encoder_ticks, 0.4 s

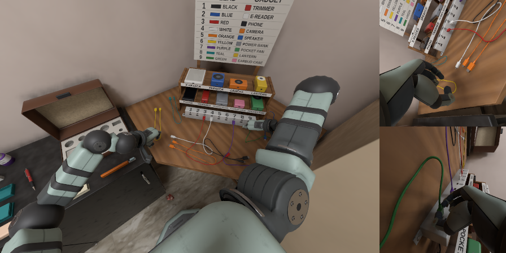R joints 135 62 -63 91 -71 -1 -121, 310 -596 833, 45 -43 -78, 69 72 -1, 6, tips 15 25 91, 15 50 92, 6 38 53, -9 36 47. L joints 66 12 118 96 66 33 -98, 483 -100 901, 18 -4 -98, -42 90 -12, 11, tips 14 -22 91, 14 -56 92, 6 -36 62, -9 -34 55. Torso joints 709. Base. Head -35 52. Camera 116 -46 1436, 51 -35 -78, -57 -82 0
3579,2756,1326,3088,1236,2038,672,6,15,25,91,15,50,92,6,38,53,-9,36,47,2802,2187,3385,3140,2799,2428,929,11,14,-22,91,14,-56,92,6,-36,62,-9,-34,55,709,0,0,2048,1654,2634

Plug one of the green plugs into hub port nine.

3578,2760,1336,3078,1242,2041,676,0,15,38,85,17,38,85,5,37,53,-9,36,48,2802,2187,3385,3140,2798,2428,929,12,14,-22,91,14,-56,92,6,-37,61,-9,-34,55,709,0,0,2048,1654,2634
